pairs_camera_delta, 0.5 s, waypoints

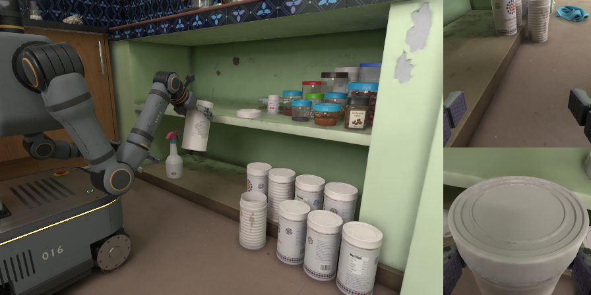R -85 -117 1034, 37 37 85, 88 16 -45, 92. L -323 86 1248, 87 38 -32, -44 28 -85, 106. Camera 599, 0 -96 -27

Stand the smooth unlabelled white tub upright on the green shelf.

R: position x=-2 y=-130 z=+45 rotation rx=+7.2 ry=-2.0 rz=-2.3 grip=-9 | L: position x=+0 y=+0 z=+0 rotation rx=+0.1 ry=+0.0 rz=+0.1
